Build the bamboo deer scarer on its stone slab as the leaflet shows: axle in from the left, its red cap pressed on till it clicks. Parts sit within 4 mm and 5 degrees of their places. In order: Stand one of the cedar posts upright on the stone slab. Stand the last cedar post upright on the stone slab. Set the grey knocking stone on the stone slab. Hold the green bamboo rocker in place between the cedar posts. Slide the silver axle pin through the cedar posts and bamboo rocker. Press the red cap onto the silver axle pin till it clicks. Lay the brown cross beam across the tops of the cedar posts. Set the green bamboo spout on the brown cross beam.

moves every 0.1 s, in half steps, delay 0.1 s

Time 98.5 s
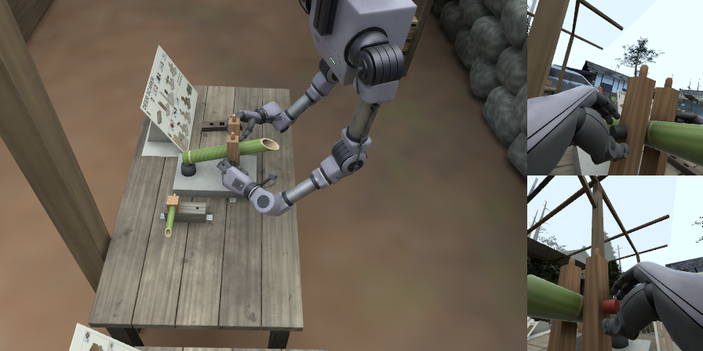C550 R489790541457529415436424507043t515518625i523575625m505576626r489540566l473538559e581744588 L487790500479542588587550497042t515482625i523424625m505425625r489460566l473462559e582749478

hold
R503498517 L503496485
R509496534t500498500i500501500m500501500 L503492466497500499500
R511494547504498502500t500495500i500505501m500505500 L501490451496496500500
R507494552510496506500t500491500i501508501m500508500 L500492440494490501500
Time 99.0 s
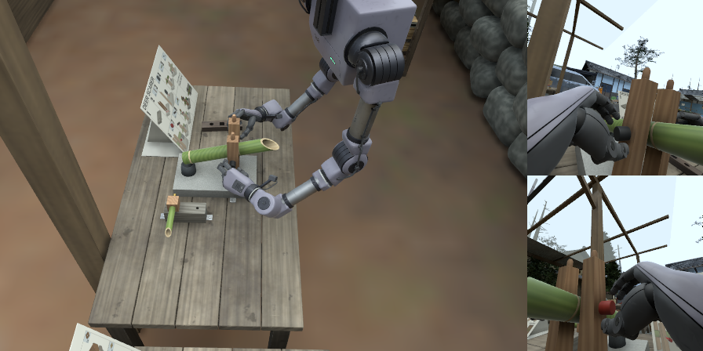C550 R490790545457529415435424506043t515518625i523576625m505576626r489540566l473538559e582744591 L487789496479543588587550497042t515481625i523425625m505425625r489460566l473462559e583749476

R503496549521494508500t500491500i501508500m500508500 L493492437489484504500
R502498543528490512500t500494500 L489494437482476506500
R500502539530488512500 L488494435481472507500
R494504538531488514500i500501500 L489492434481472507500
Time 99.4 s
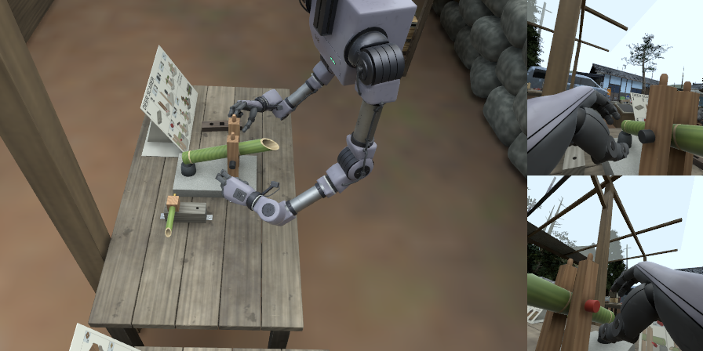C550 R491789554459537417439421495059t515510625i524583626m505584626r489540566l473538559e583741603 L486788484470548582586551501042t515481625i523425625m505425625r489460566l473462559e587749470

R493508539531486514500 L491490429480470505500
R493510539533486513500 L493486428480470505500
R490510538533488513500 L497484428480470505500
R490512538531488514500 L501480426478470506500
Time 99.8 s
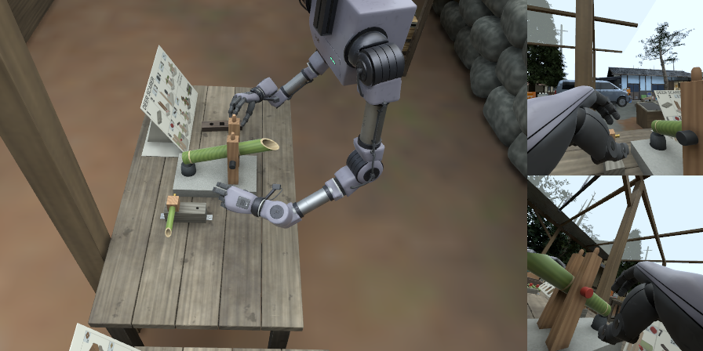C550 R489791564462554425451420467062t515508625i524585626m505585626r489540566l473538559e580739615 L482786466450559563582556513042t515481625i523425625m505424625r489460566l473462559e594748467

R489514537531488514500 L504478424477472504500
R488516535533488513500 L507476424478472501500
R486516536533488513500 L512472421479470500500
R486516536530488512500 L514468425479470500500
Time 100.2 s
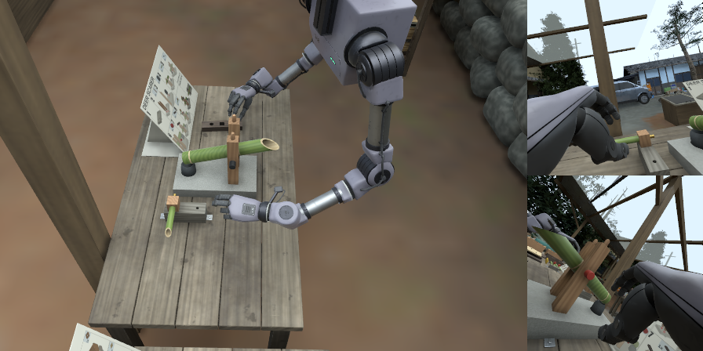C550 R487795573463568437463426443062t515508625i524585626m505585626r489540566l473538559e575736624 L483781448437566540577561520042t515481625i523425625m505424625r489460566l473462559e601746462

R485520534533486513500 L518464424478470499500
R484522532533486513500 L523462424477470497500
R483524531533488513500 L526460425478470494500
R485524530530488512500 L529458430480472493500
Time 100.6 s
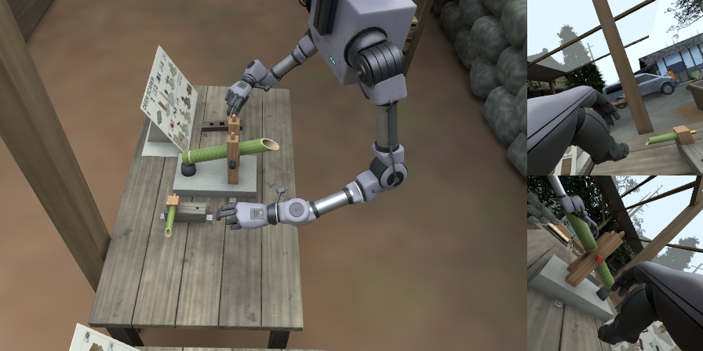C550 R484800581461578450477440424062t515508625i524585626m505585626r489540566l473538559e570733631 L487773430431571515572564526042t515481625i523425625m505424625r489460566l473462559e610743456

R488522523527490510500 L529462443483476494500
R490520518524492509500 L528468456486478492500
R490516515521492508500 L526470462486480492500e530470460
R491514512516494507500 L520468467488484495500e520484483
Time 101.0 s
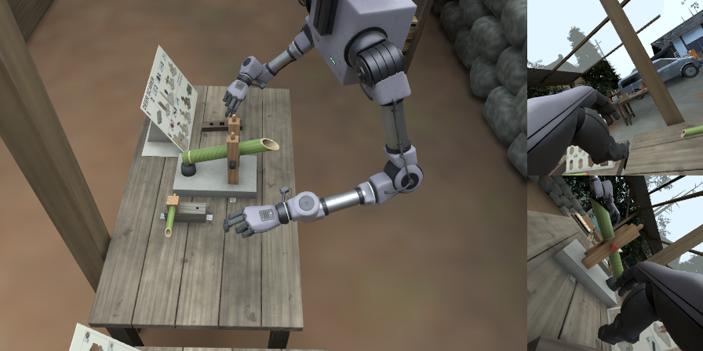C550 R481805587457583464488456411062t515508625i524585626m505585626r489540566l473538559e566732634 L493766417435576493570564532042t515481625i523425625m505424625r489460566l473462559e618737449

R493510508512496505500 L516482479494490494500e508506521
R496508509511496503500 L514496492498492492500
R497508506509496504500 L515496494496492493500
R498510504509496504500 L515488486494492494500
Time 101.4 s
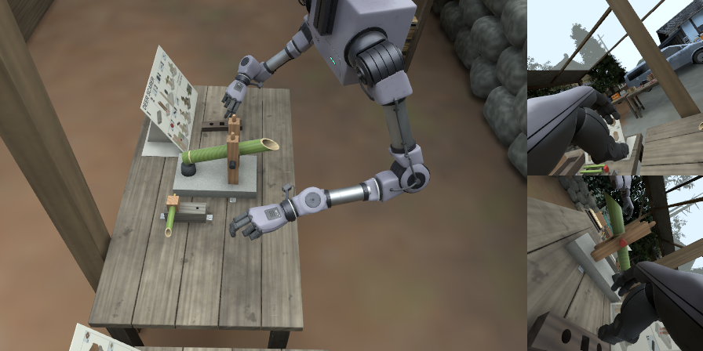C550 R479807589455585472493465406062t515508625i524585626m505585626r489540566l473538559e565732635 L498761411440578483571562535042t515481625i523425625m505424625r489460566l473462559e621736449

R496510505509496504500 L515488486496492493500
R492516510516494507500 L516488488495492491500
R489524513525490511500 L522486487494490490500
R488530512530488512500 L518488487496492493500
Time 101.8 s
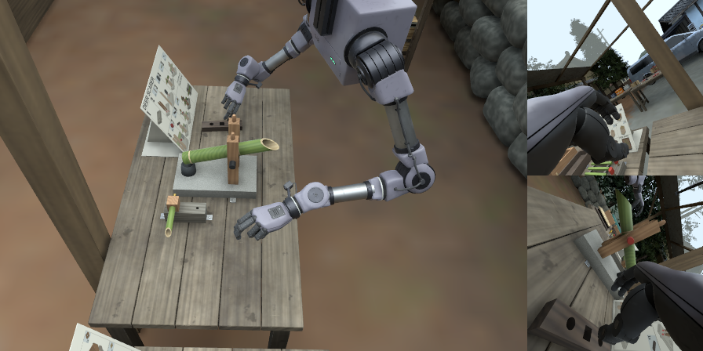C550 R478810591453585478498474404062t515508625i524585626m505585626r489540566l473538559e563732635 L501759408446581476572559537042t515481625i523425625m505424625r489460566l473462559e624733446

R490530511530488512500
R491526508527490510500 L502500499
R494518506517494506500
R497510502509496504500 L500500500
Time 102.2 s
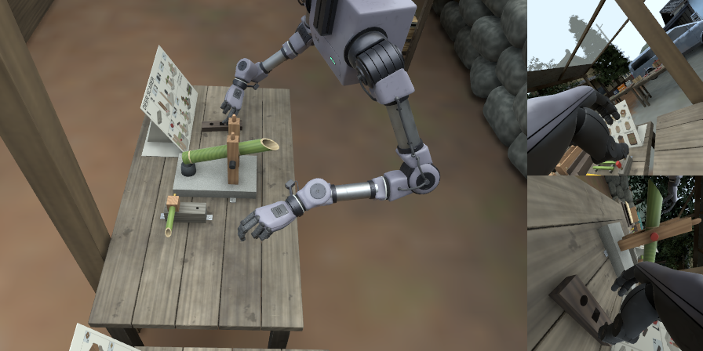C550 R475816594446584492508495400062t515508625i524585626m505585626r489540566l473538559e561734634 L504757406449582473572558538042t515481625i523425625m505424625r489460566l473462559e626731444

hold
hold
hold
hold
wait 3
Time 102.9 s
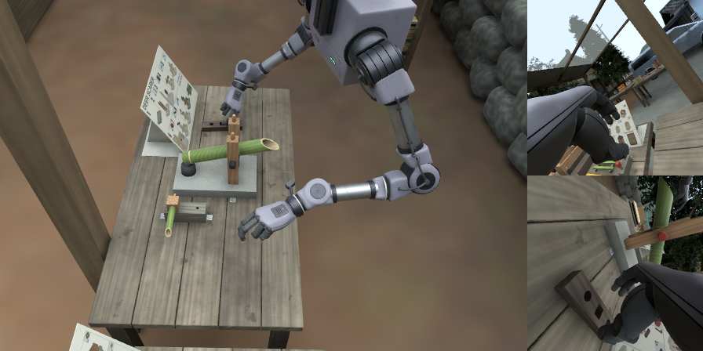C550 R475818594445583494510500400062t515508625i524585626m505585626r489540566l473538559e561734633 L504757406449582473572558538042t515481625i523425625m505424625r489460566l473462559e626731444

R502500499
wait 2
R500502500
R496516500
R490534499502500499500
R486546499
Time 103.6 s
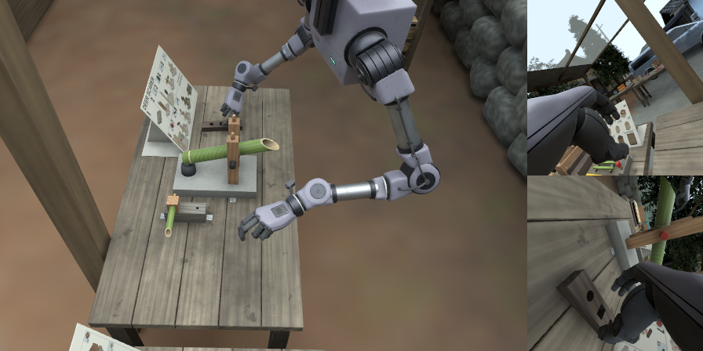C550 R474820594445583494510500400062t515508625i524585626m505585626r489540566l473538559e560735632 L504757406449582473572558538042t515481625i523425625m505424625r489460566l473462559e626731444

R486546499t500501500i500499500m500498500
R488534500t500504500i500496500m500495500
R495520499
R498510501t500504500i500496500m500495500
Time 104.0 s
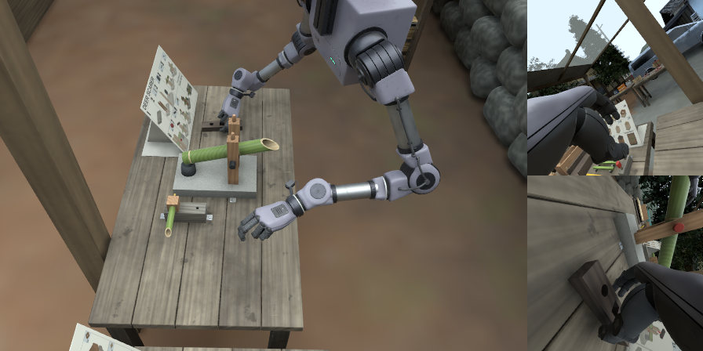C550 R471829594445584495510500401058t515510625i524583626m505582626r489540566l473538559e555739625 L504757406449582473572558538042t515481625i523425625m505424625r489460566l473462559e626731444

Rt500504500i500495500m500494500
Rt500504500i500495500m500494500
Rt500504500i500495500m500494500
Rt500504500i499495500m500494500
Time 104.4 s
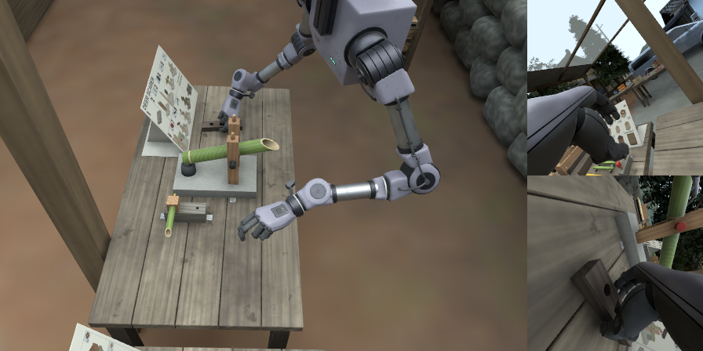C550 R471829594445584495510500400047t515514625i523578626m505575626r489540566l473538559e554740624 L504757406449582473572558538042t515481625i523425625m505424625r489460566l473462559e626731444

Rt500504500i499495500m500494500
Rt500505500i499494500m500494500
Rt500500499i499494500m500499500
Ri499494500m500500499
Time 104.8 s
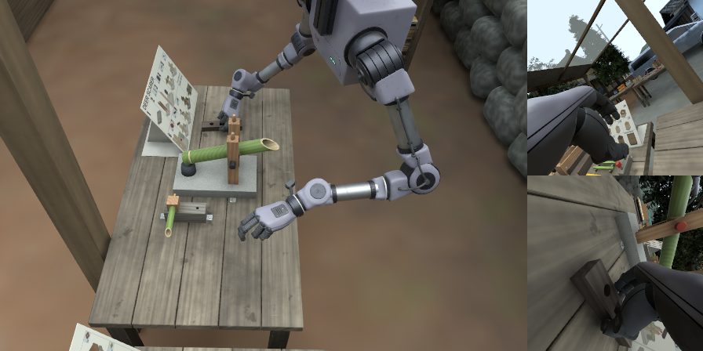C550 R472829594445584495510500400040t515517625i523572626m505571626r489540566l473538559e554740624 L504757406449582473572558538042t515481625i523425625m505424625r489460566l473462559e626731444

Rt500509499i500496499m500494498
Rt502529494i499489497m500486495r500500498l500500498
Rt504544485i499482493m500479491r500500497
R499496498t505547481i498478492m500477490l500500497
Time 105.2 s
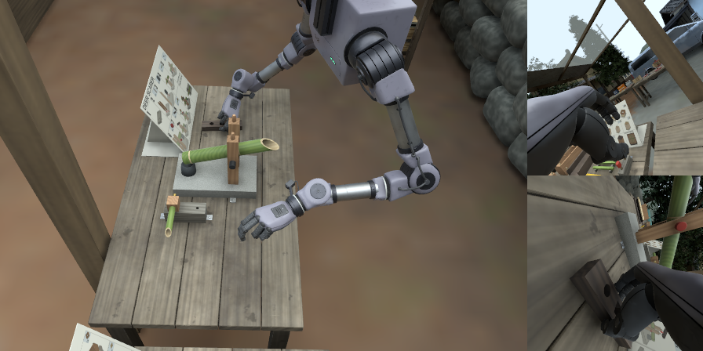C550 R472830594445584495510500400037t515518624i523570625m505569625r489540565l473538558e554740624 L504757406449582473572558538042t515481625i523425625m505424625r489460566l473462559e626731444

R499480498t505547481i498477492m500476489r500500497
R500460500499498498500r500500497l500500498
R503442498499486498500t506546481l500500498
R508428493500474500500r500500497l500500498
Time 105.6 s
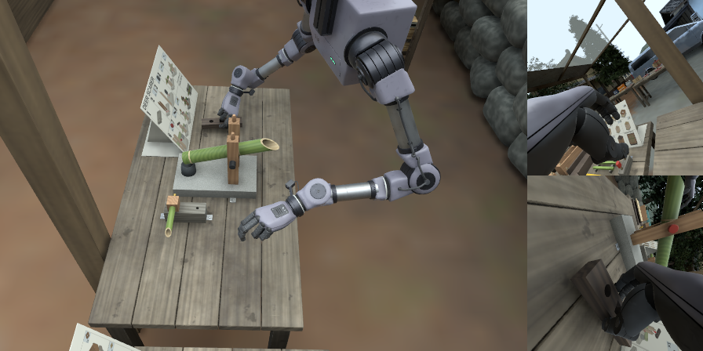C550 R472823594446584493512500401036t514519624i522569625m505570625r489540561l473538556e556738627 L504757406449582473572558538042t515481625i523425625m505424625r489460566l473462559e626731444

R511422487500468500500
R514414480500464500500r500501497l500501498
R516412477500462500500
R517412474499462498500
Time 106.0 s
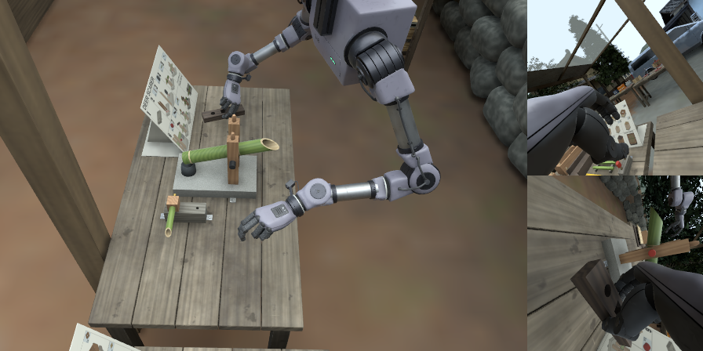C550 R475805590449584481536501407036t514519624i523570625m505570625r488541558l473539553e555730639 L504757406449582473572558538042t515481625i523425625m505424625r489460566l473462559e626731444

R520408470497464499500r500501498l500501498
R522404466497462499500
R525402464499462498500
R523404464500464500500
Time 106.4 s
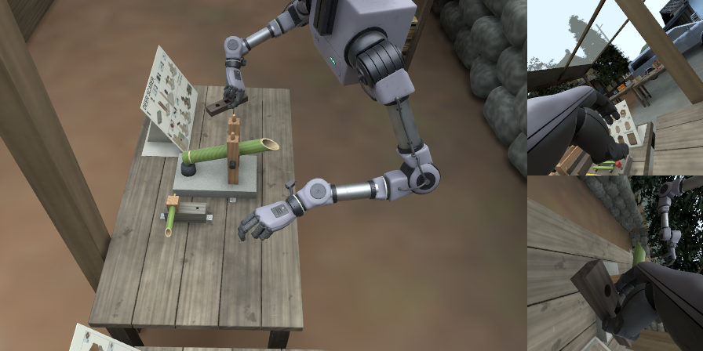C550 R480785583457584467561500420036t514519624i523570625m505570625r488542556l472540551e551721649 L504757406449582473572558538042t515481625i523425625m505424625r489460566l473462559e626731444

R523402461498464501500
R523404461497464499500
R523402461499464498500
R523404464499464498500
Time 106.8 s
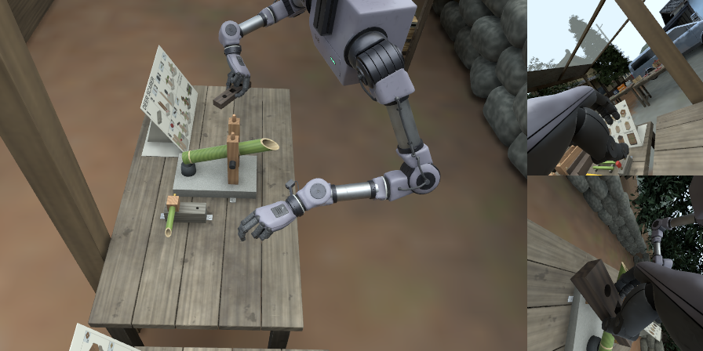C550 R486764574467584457580500440036t514519624i523570625m505570625r488542556l472540551e542715654 L504757406449582473572558538042t515481625i523425625m505424625r489460566l473462559e626731444

R524404463499464498500
R521410465499466498500
R517426469498472501500
R509450481500480500500
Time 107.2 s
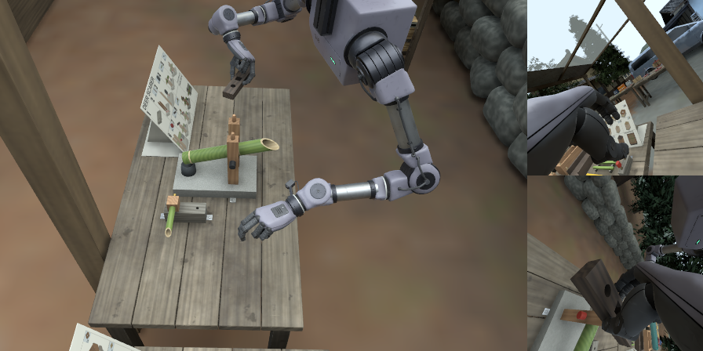C550 R491743566480584450593500463036t514519624i523570625m505570625r488542556l472540551e533718649 L504757406449582473572558538042t515481625i523425625m505424625r489460566l473462559e626731444

R506474490
hold
R500500500
hold
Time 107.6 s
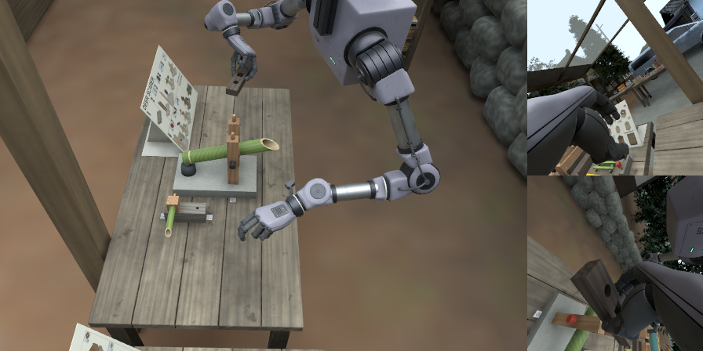C550 R492738564483584449595500468036t514519624i522570625m505570625r488542556l472540551e528723643 L504757406449582473572558538042t515481625i523425625m505424625r489460566l473462559e626731444

B500500501
B502503510
B504508525
Rt508546480m500475489r500501500l500501500 B506514542
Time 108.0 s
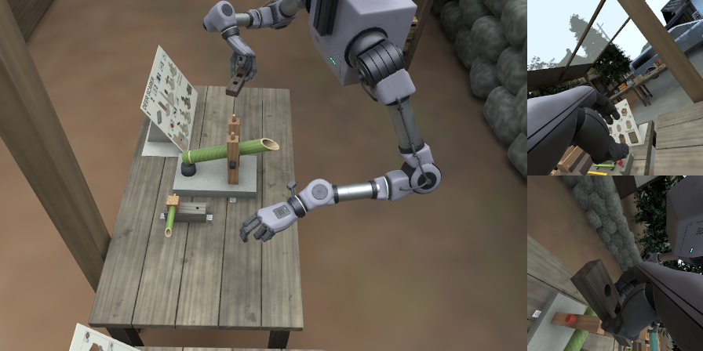C550 R492739562484584449596500470036t514519624i523570625m505570625r488542556l472540551e527722643 L506758404450582472571558540042t515481625i523425625m505424625r489460566l473462559e626731444

L501498497499500498500 B508519555
B509521561
B509521562
B508518555
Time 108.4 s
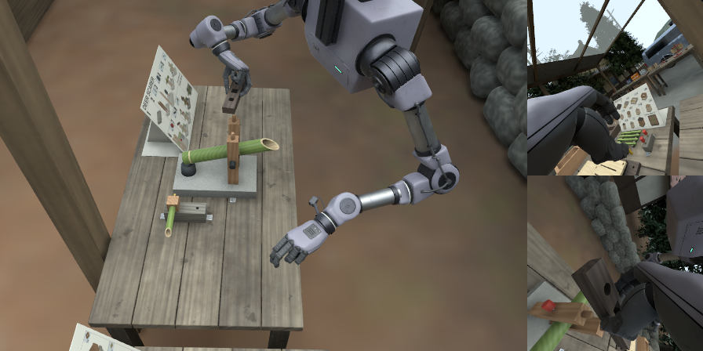C550 R488739541492584447599500485035t517519624i523570625m505569625r488543556l472541551e510722625 L526757387455582465565557550042t515481625i523425625m505424625r489460566l473462559e639731444

Rt503546480 L501502502 B507515545
B505510528
B502503510
hold
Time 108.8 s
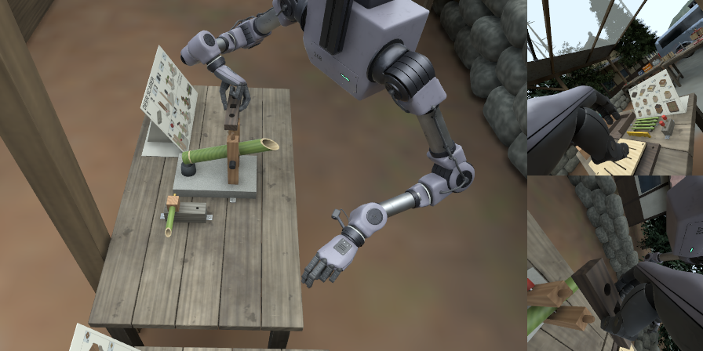C550 R488739520499584446600500498035t516519624i523570625m505569625r488543556l472541551e498723608 L546757373460582459558557558042t515481625i523425625m505424625r489460566l473462559e651731446

hold
hold
hold
hold
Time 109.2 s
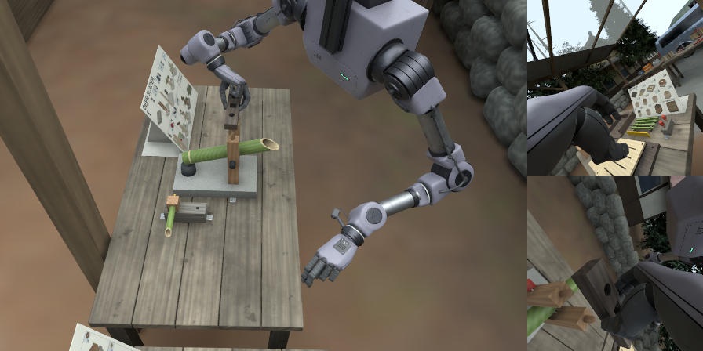C550 R487739521499584446600500498035t516519624i523570625m505569625r488543556l472541551e498722608 L546757374460582459558557558042t515481625i523425625m505424625r489460566l473462559e650731447

R500502500
R499520498
R497538495
R500544496
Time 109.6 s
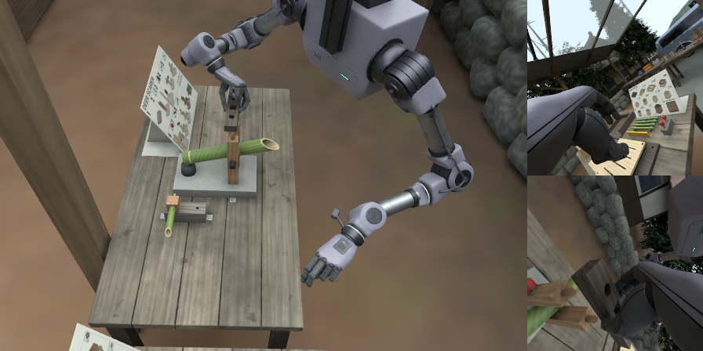C550 R487742521499584446600500498035t516519624i523570625m505569625r488543556l472541551e499723608 L546757374460582459558557558042t515481625i523425625m505424625r489460566l473462559e650731447

R502540499
R501524502
R498508501501498502500
hold
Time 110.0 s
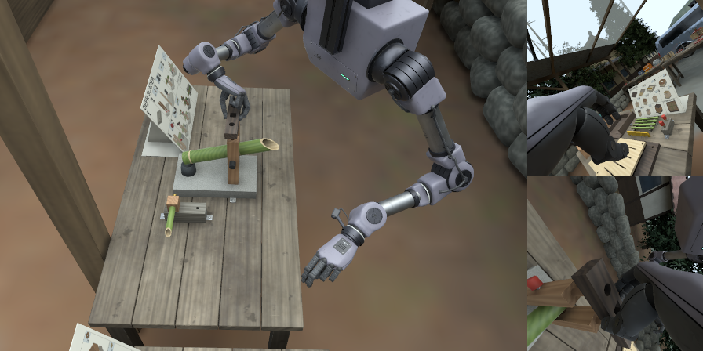C550 R487748520499584446600500498035t516519624i523570625m505569625r488543556l472541551e503727606 L546757374460582459558557558042t515481625i523425625m505424625r489460566l473462559e650731447

R500498500500500500500
hold
R500500500
Rt503546481
hold
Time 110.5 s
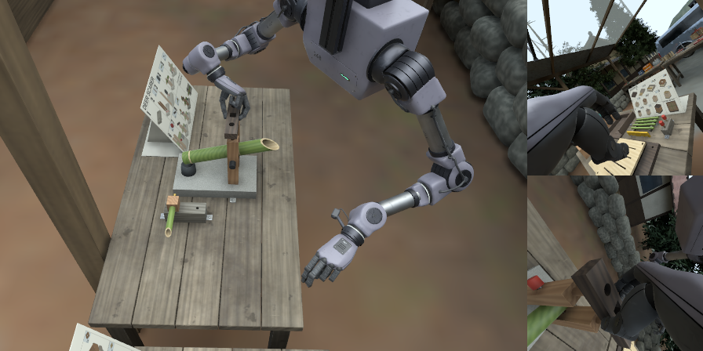C550 R487749520499584446600500499035t516519624i523570625m505569625r488543556l472541551e503727606 L546757374460582459558557558042t515481625i523425625m505424625r489460566l473462559e650731447

hold
R500506500498498501500
R500514500498496504500
R501520502498496504500
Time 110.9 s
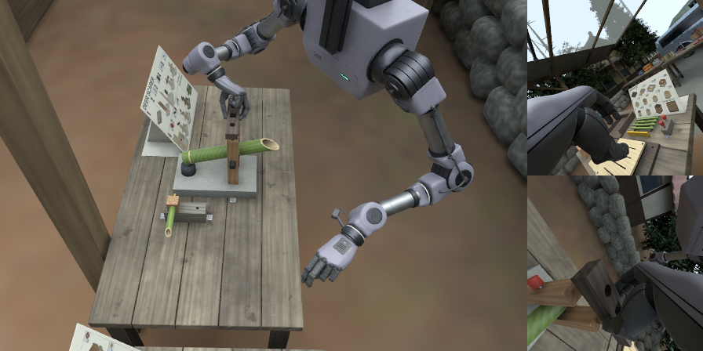C550 R487749520499584446600500500035t514519624i523570625m505570626r488543556l472541551e503728605 L546757374460582459558557558042t515481625i523425625m505424625r489460566l473462559e650731447

R501522502498496504500
R501522502
R500522500
R500526500
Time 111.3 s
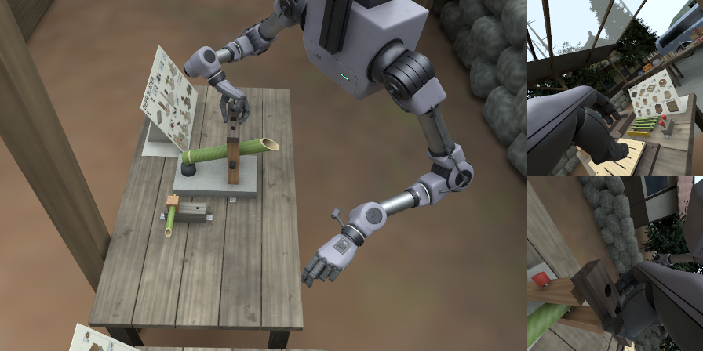C550 R487754521499583444600503502035t514519624i523570625m505570626r488543556l472541551e506729605 L546757374460582459558557558042t515481625i523425625m505424625r489460566l473462559e650731447

R500528500t507546481
R500522500
R500514500
hold
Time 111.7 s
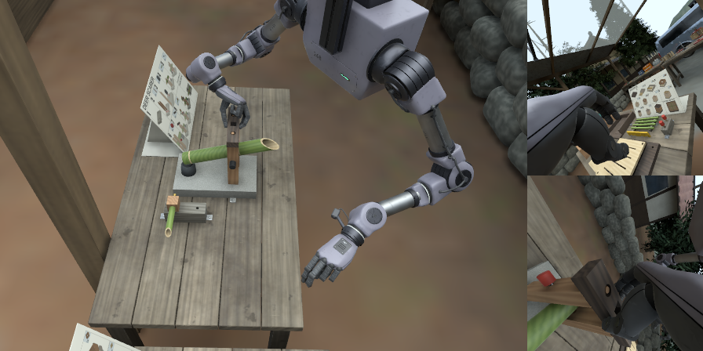C550 R487759521499583444600503502035t514519624i523570625m505570626r488543556l472541551e509731604 L546757374460582459558557558042t515481625i523425625m505424625r489460566l473462559e650731447

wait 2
Rt503536488i499482495m500481492
Rt501513498i500494499m500493498
Rt500499500i500501500m500500501
Rm500501500
Ri500501500m500501500
